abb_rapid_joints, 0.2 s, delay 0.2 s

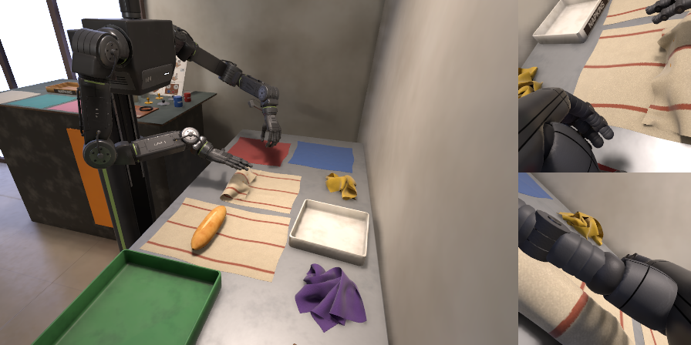R joints -7 16 -42 111 -39 -55 56, 421 -58 853, 36 0 -93, 93 2 36, 81, tips 103 1 27, 22 119 83, 4 132 82, -15 120 84, -34 105 69. L joints 47 44 -63 92 72 -60 -3, 500 152 912, -26 0 -97, -69 70 18, 32, tips 13 -17 104, 17 -61 105, 3 -62 106, -10 -63 102, -23 -64 92. Torso joints 829. Base. Camera 756 -965 1383, -21 85 -48, 97 26 3
T_ROB_R: MoveAbsJ [-7.3,15.9,-41.7,110.9,-38.6,-55.0,56.2], vmax, fine, tool0;
T_ROB_R: g_MoveTo 80.6;
T_ROB_R: Set_thumb [102.6,1.3,26.8];
T_ROB_R: Set_index [22.1,119.0,83.1];
T_ROB_R: Set_middle [3.6,131.8,82.3];
T_ROB_R: Set_ring [-14.7,120.0,84.0];
T_ROB_R: Set_little [-33.8,105.2,69.3];
T_ROB_L: MoveAbsJ [46.7,43.6,-62.6,92.0,71.8,-60.3,-2.8], vmax, fine, tool0;
T_ROB_L: g_MoveTo 32.3;
T_ROB_L: Set_thumb [12.7,-16.9,104.5];
T_ROB_L: Set_index [17.4,-61.4,105.3];
T_ROB_L: Set_middle [3.0,-62.2,105.6];
T_ROB_L: Set_ring [-10.1,-62.6,101.7];
T_ROB_L: Set_little [-23.4,-63.7,91.7];
Set_torso [828.8];
Set_base [0.0,0.0,0.0];

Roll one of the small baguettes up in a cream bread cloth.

T_ROB_R: MoveAbsJ [-11.6,11.6,-46.7,99.8,-67.3,-48.9,78.9], vmax, fine, tool0;
T_ROB_R: g_MoveTo 80.5;
T_ROB_R: Set_thumb [103.0,1.9,26.3];
T_ROB_R: Set_middle [3.6,132.0,82.4];
T_ROB_R: Set_ring [-14.7,119.5,83.3];
T_ROB_R: Set_little [-34.4,105.4,68.4];
T_ROB_L: MoveAbsJ [46.8,43.5,-62.6,91.8,71.8,-60.3,-2.8], vmax, fine, tool0;
T_ROB_L: g_MoveTo 32.2;
T_ROB_L: Set_thumb [12.8,-17.6,104.7];
T_ROB_L: Set_index [17.2,-61.1,106.1];
T_ROB_L: Set_middle [2.9,-62.2,105.5];
T_ROB_L: Set_little [-23.3,-63.8,91.7];
Set_base [0.0,0.2,0.0];
